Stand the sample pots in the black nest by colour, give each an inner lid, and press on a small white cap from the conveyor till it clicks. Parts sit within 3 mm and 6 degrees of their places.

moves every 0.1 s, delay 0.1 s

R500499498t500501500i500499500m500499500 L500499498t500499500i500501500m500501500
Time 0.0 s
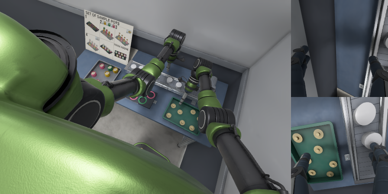C565 R566707350500600500554500584126t500425646i512574647m488574647e563626282 L547695409526588540453548426126t500575645i512426647m488426647e495632326

R501499498500502500500t500509500i500491500m500491500 L498499497500498500500t500491500i500509500m500509500
R501499497500505499500t500512500i500488500m500488500 L496500495499495499500t500488500i500512500m500512500
R503499496500510498500t500511500i500489500m500489500 L492501493498489498500t500489500i500511500m500511500
R504499494500515498500t500510499i500490499m500490499 L487503490497484497500t500489500i500511500m500511500
R505498494499520498500t500511500i500489500m500489500 L483503488497480497500t500489500i500511500m500511500
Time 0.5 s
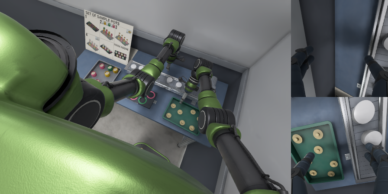C565 R566707349501600500558500581109t500436646i512562647m488562647e563627281 L546695408525588541457547423110t500564646i512437647m488437647e494633325

R505497494499523497500t500511500i500489500m500489500 L481503488497478497500t500489500i500511500m500511500
R504497495498524497500t500512500i500488500m500488500 L481503489497477497500t500489500i500511500m500511500
R503496496498524498500t500511500i500489500m500489500 L480502490496476496500t500489500i500511500m500511500
R503495498498523499500t500511500i500489500m500489500 L479501490496476496500t500489500i500511500m500511500
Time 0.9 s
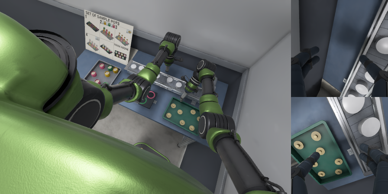C565 R568707348504600498577498564084t500449646i512550647m488550647e564631277 L540696405517589543479546413085t500552646i512449647m488449647e489638322

R503494500498523499500t500511500i500488500m500488500 L479501490496477497500t500489500i500512500m500512500
R502493504499524499500t500503500i500499500m500499500 L479500490496477497500t500497500i500502500m500502500
R501492507499524500500t500509499i500493499m500493499 L479500490495477497500t500486498i500511499m500511499
R500491511500524500500t500504500i500496500m500496500 L479500489495477496500t500498499i500502499m500502499
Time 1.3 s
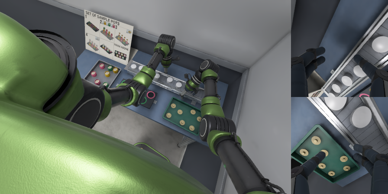C565 R569705349504600494591498541061t500460646i512538647m488538647e566632275 L533697402509590542506542409061t500540646i512461647m488461647e485641318

R500490515501524500500t500505500 L479500489494477497500t500486497i500511498m500511498
R501489520502524500500t500507499i500495500m500495500 L479499489494477497500t500502500i500500501m500500501
R501488524503524501500t500518496i500487498m500487498 L480499489494477497500t500502501i500499501m500499501
R502487528504523501500t500499500i500499500m500499500 L480499489494477497500
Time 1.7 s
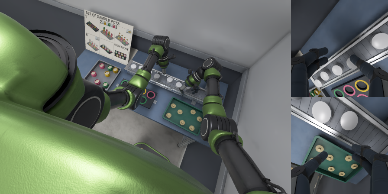C565 R569702354503600493599498513051t500466645i512534647m488534647e567631276 L526697398501593537533535412045t500530644i512468646m488468646e481644315

R502487531505522501500t500495501 L480499488494477497500
R502487529505519500500 L481498488494477496500
R502490523505515500500 L481498487493478496500
R501493514504509500500 L482498487493478496500
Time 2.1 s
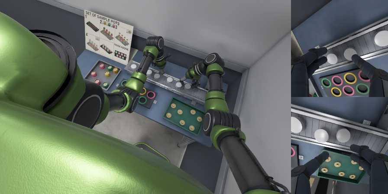C565 R569698364500600497599499486048t500467645i512532647m488532647e568627280 L519697395496595530557527422053t500536646i512465647m488465647e477647312

R501496506 L482498488492478496500
L483499487492478496500
L483498488492478496500
R500499498500500500500 L484498487492478496500
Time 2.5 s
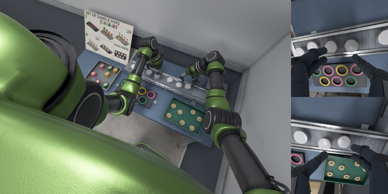C565 R570696369500600500598500478050t500466645i512533647m488533647e568626281 L512697391494598520577517438053t500536646i512465647m488465647e473649309

L484498488492478495500
L485498488491478495500
L485498488491479495500
L487498490492482495500
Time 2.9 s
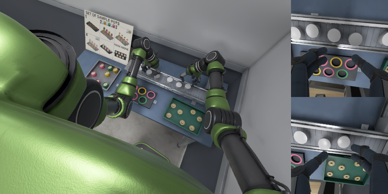C565 R570697369500600500598500478050t500466645i512533647m488533647e568626281 L507697387496600509591507459053t500536646i512465647m488465647e470650306

L490499493495485496500
L494499495497491498500
L497499497498495499500
hold
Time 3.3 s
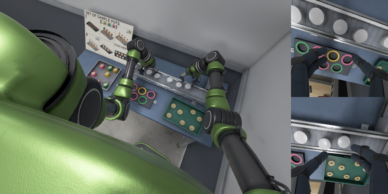C565 R570697369500600500598500478050t500466645i512533647m488533647e568626281 L503697384500600500597500477053t500536646i512465647m488465647e467651304

hold
hold
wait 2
R500498496 L500498497
hold
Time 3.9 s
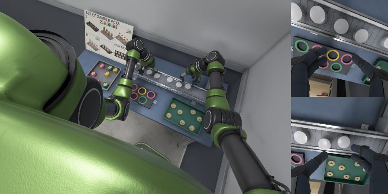C565 R570697369500600500598500478050t500466645i512533647m488533647e568626281 L503696384500600499598500478053t500536646i512465647m488465647e467651304

hold
hold
hold
hold
B501506500
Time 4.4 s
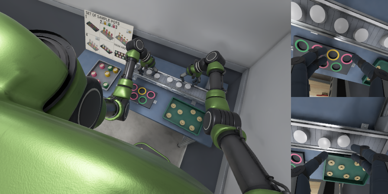C565 R570696368500600500598500478050t500466645i512533647m488533647e568627280 L503696384500600500598500478053t500536646i512465647m488465647e467651303

B502515500
B503526500
B504536500
B505546500
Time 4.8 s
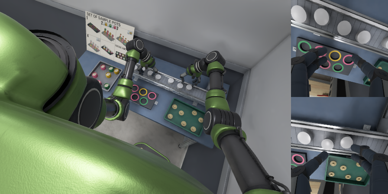C565 R569696369500600500598500478050t500466645i512533647m488533647e566627282 L502696384500600500598500478053t500536646i512465647m488465647e465651305

B506553500
B506557500
B506559500
B506558500
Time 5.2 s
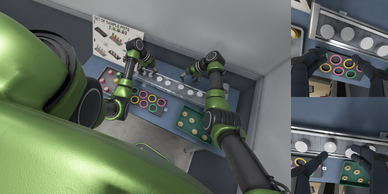C565 R570696368500600500598500478050t500466645i512533647m488533647e568627280 L503696384500600500598500478053t500536646i512465647m488465647e467651303

B506556500
B506552500
B505546500
B504538500
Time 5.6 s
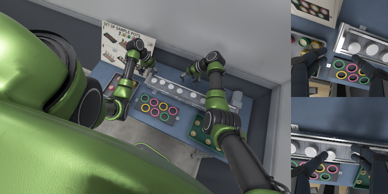C565 R570696368500600500598500478050t500466645i512533647m488533647e569627280 L503696383500600499598500478053t500536646i512465647m488465647e468651303

B503529500
B502518500
hold
hold
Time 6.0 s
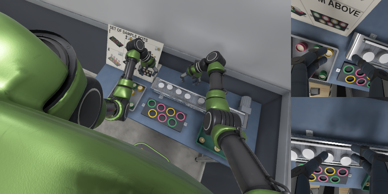C565 R571696367500600500598499478050t500466645i512533647m488533647e570627279 L504696383501600499598499478053t500536646i512465647m488465647e469651302

L501499497 B500500500
L491503498
L477509500500499500500
L459516500500497500500
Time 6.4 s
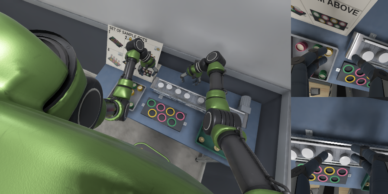C565 R569696368500600500598500478050t500466645i512533647m488533647e567627281 L502696384500600500598500478053t500536646i512465647m488465647e466652304

L447522498500497500500
L440526496500496500500
L438528495500496500500
L439530495501496501500
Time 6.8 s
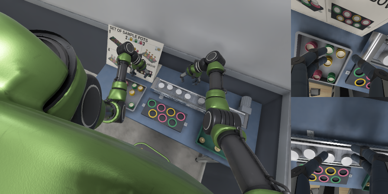C565 R570696368500600500598500478050t500466645i512533647m488533647e569627280 L487703383501600500598499481053t500536646i512465647m488465647e463653300

L441532496501497501500
L453530498501497501500
L467525498
L483515499
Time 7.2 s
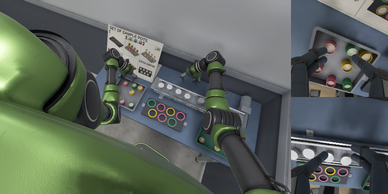C565 R570696368500600500598500478050t500466645i512533647m488533647e568627281 L467714382501600500599500486053t500536646i512465647m488465647e458653299

hold
hold
hold
hold
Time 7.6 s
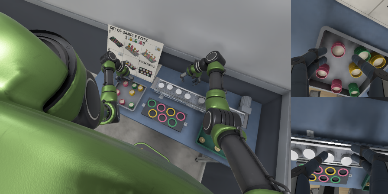C565 R570696368500600500598500478050t500466645i512533647m488533647e569627280 L463718382500600500599500487053t500536646i512465647m488465647e457653299

hold
L499511500t500495500i500505500m500505500
L497522502
L498524501t500495500i500505500m500505500
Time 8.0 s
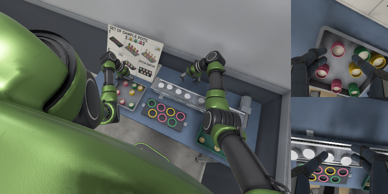C565 R570696368500600500598500478050t500466645i512533647m488533647e568627281 L463719382500600500599500487052t500535646i512466647m488466647e457653299

L499518500t500495500i500506500m500506500
L500509499t500495500i500506500m500506500
Lt500495500i500506500m500506500
Lt500495500i500506500m500506500
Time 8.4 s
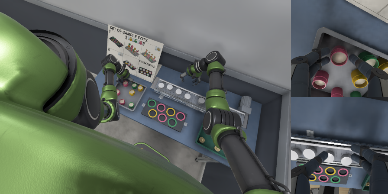C565 R570696368500600500598500478050t500466645i512533647m488533647e568627280 L462726383500600500599500487039t500529646i512473647m488473647e457652301

Lt500499500i500506500m500506500
R500499498 Lt500496499i500503499m500503499
Lt500491497i500506498m500506498
Lt500485495i500508497m500508497
L500498499i500509497m500510497
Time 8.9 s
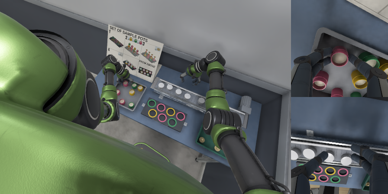C565 R570696368500600500598500478050t500466645i512533647m488533647e568627280 L462726383500600500599500487034t500527646i512476647m488476647e457652301

L500493499t500486496i500511497m500511497
L500486498
L501477498
L502471497
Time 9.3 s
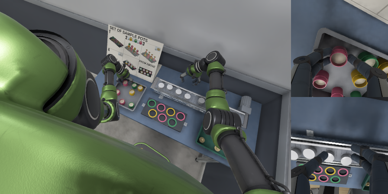C565 R570696368500600500598500478050t500466645i512533647m488533647e568627280 L462725383500600500599500487032t500525645i512476647m488476647e457652300

L512473491
L524479483
L540486473
L551491466
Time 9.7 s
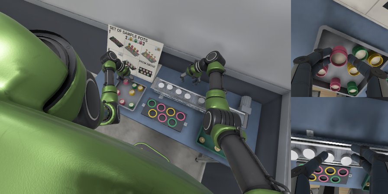C565 R570696368500600500598500478050t500466645i512533647m488533647e569627280 L465716381500600501599500487032t500525645i512476647m488476647e458654297

L557493461
L559495460
L559496460
L559497460
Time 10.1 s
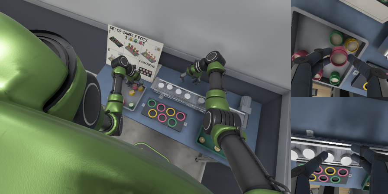C565 R570696368500600500598500478050t500466645i512533647m488533647e568627281 L483714369499600501599501487032t500525645i512476647m488476647e461656285

L559498460
L559498460
L559498460
L559499460
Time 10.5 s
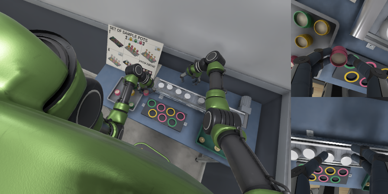C565 R570696368500600500598500478050t500466645i512533647m488533647e568627281 L504713356499600501599501487032t500525645i512476647m488476647e461657275

L559499460
L559500460
L559500460
L559500460
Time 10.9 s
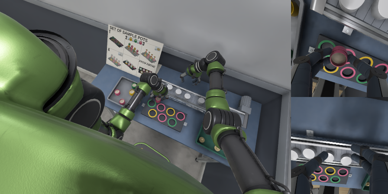C565 R570696368500600500598500478050t500466645i512533647m488533647e568627281 L524713343499600501599501487032t500525645i512476647m488476647e460657272

L560501460
L559503461
L556505463
L550507467
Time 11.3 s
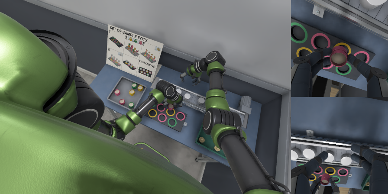C565 R570696368500600500598500478050t500466645i512533647m488533647e568627281 L544713330499600501599501487032t500525645i512476647m488476647e462657275

L538508475
L525509484
L512506491
hold
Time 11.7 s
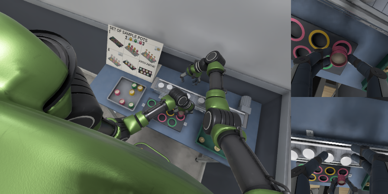C565 R570696368500600500598500478050t500466645i512533647m488533647e568627281 L558716321499600500599501487032t500525645i512476647m488476647e467656278

Lt500488497m500512496
hold
hold
hold
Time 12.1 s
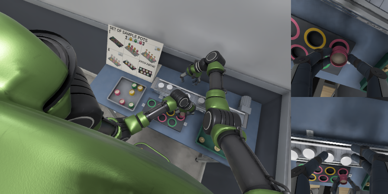C565 R570696368500600500598500478050t500466645i512533647m488533647e568627281 L560717320500600500599500487032t500525645i512476647m488476647e468656278

hold
L499500500
hold
hold
hold
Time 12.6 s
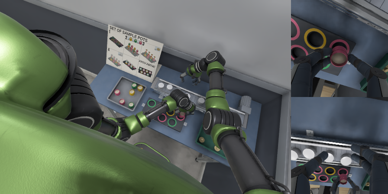C565 R570696368500600500598500478050t500466645i512533647m488533647e568627281 L559717320500600500599500487032t500525645i512476647m488476646e468656278

L500509498
L500518498
L500521498
L500518499
L500513499
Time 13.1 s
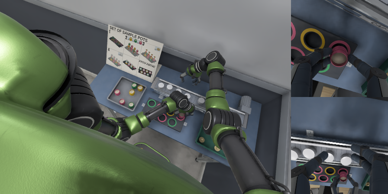C565 R570696368500600500598500478050t500466645i512533647m488533647e568627281 L559722320500600500599500487032t500525645i512476647m488476646e468656278

L499510499
hold
hold
hold
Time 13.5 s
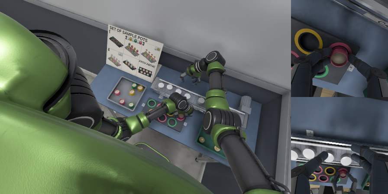C565 R570696368500600500598500478050t500466645i512533647m488533647e568627281 L559726320500600500599500487032t500525645i512476647m488476646e469656278

Lt500490498i500508498m500508498
Lt500497499i500503499m500503499
L500499499t500501500i500499500m500499500
L500497499t500502500i500498500m500498500
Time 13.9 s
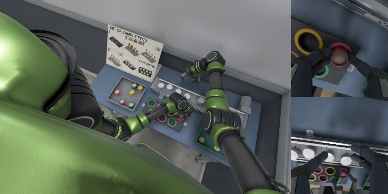C565 R570696368500600500598500478050t500466645i512533647m488533647e568627281 L559726320500600500599500487033t500526645i512476647m488476647e469656278

L500490499t500503500i500496500m500497500
L498481500t500504500i500495500m500496500
L487474505t500509500i500490500m500491500
L474471512t500507500i500492500
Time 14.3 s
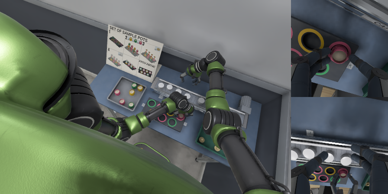C565 R570696368500600500598500478050t500466645i512533647m488533647e568627281 L559722320500600500599500487041t500530645i512472647m488472647e468656278

L459475521
L447482527
L441489531
L438493532
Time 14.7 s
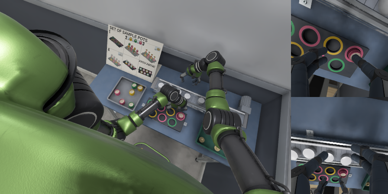C565 R570696368500600500598500478050t500466645i512533647m488533647e568627281 L545714328500600500599500487053t500536645i512465647m488466647e462657275

L438496532500500501500
L438498532
L438499532
L437500532500500501500
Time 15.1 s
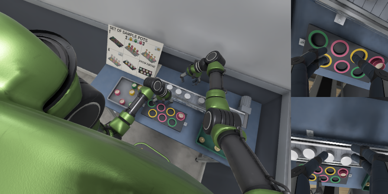C565 R570696368500600500598500478050t500466645i512533647m488533647e568627281 L524713339501600500599499487053t500536645i512465647m488466647e458657270

L437501532
L437501533
L437502533
L437503533
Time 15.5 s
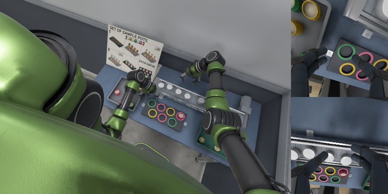C565 R570696368500600500598500478050t500466645i512533647m488533647e568627281 L503713350501600500599499487054t500536645i512465647m488466647e459657269

L438506532
L440508531
L451511526
L464512518
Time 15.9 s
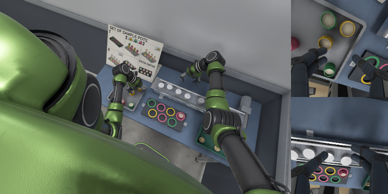C565 R570696368500600500598500478050t500466645i512533647m488533647e568627281 L482716361501600500599499487054t500536645i512465647m488466647e461657275

L480509510
hold
hold
hold
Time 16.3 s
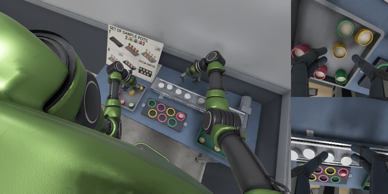C565 R570696368500600500598500478050t500466645i512533647m488533647e568627280 L475719364500600500599500487054t500536645i512465647m488466647e460656280

hold
hold
L501511499t500495500i500505500m500505500
L501521498
L501524498t500495500i500505500m500505500
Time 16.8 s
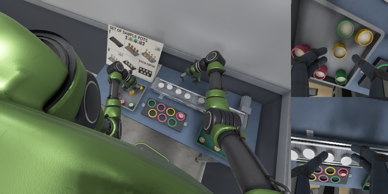C565 R570696368500600500598500478050t500466645i512533647m488533647e568627281 L475719365500600500599500487053t500536645i512466647m488466647e460656281

L501517499t500495500i500505500m500505500
L500509499t500495500i500505500m500505500
Lt500495500i500505500m500505500
Lt500495500i500505500m500505500
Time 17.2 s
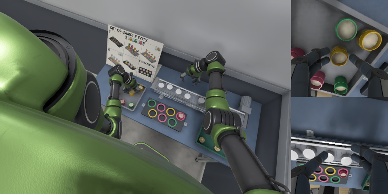C565 R570696368500600500598500478050t500466645i512533647m488533647e568627281 L475726364500600500599500487040t500529645i512472647m488472647e460656281

Lt500495500i500505500m500505500
Lt500501500i500505500m500501500
Lt500497499i500503499m500503499
Lt500492497i500506498m500506498
L501498499t500485495i500508497m500509497
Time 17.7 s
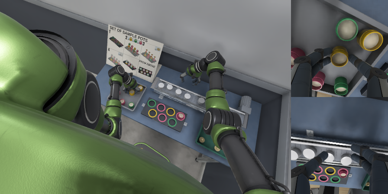C565 R570696368500600500598500478050t500466645i512533647m488533647e568627281 L475726364500600500599500487034t500527646i512476647m488475647e460656281

L501493499t500487497m500508498
L501486499t500489497
L500477498m500509498
L502472497i500509497m500510497
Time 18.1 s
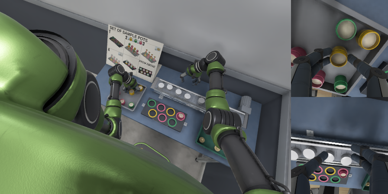C565 R570696368500600500598500478050t500466645i512533647m488533647e568627281 L475724364500600500599500487032t500525645i512476647m488475647e460656281

L511475493t500489497
L523482486
L539490478
L552494471t500488497
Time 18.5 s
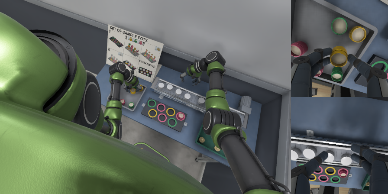C565 R570696368500600500598500478050t500466645i512533647m488533647e568627281 L480716362500600500599500487032t500525645i512476646m488475646e461657278

L560497466i500510497m500510497
L562499465m500511497
L562500464
L562501465
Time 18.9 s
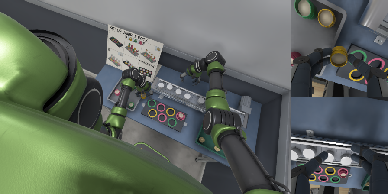C565 R570696368500600500598500478050t500466645i512533647m488533647e568627281 L499716352499600500599501487032t500525645i512476646m488476646e460657271

L562501465
L562501465
L562502465
L561502466
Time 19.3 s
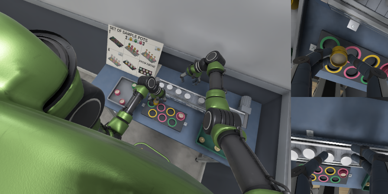C565 R570696368500600500598500478050t500466645i512533647m488533647e568627281 L521716340499600500599501487032t500525645i512476646m488476646e458657269

L555502469
L548502473
L535501480
L524501486
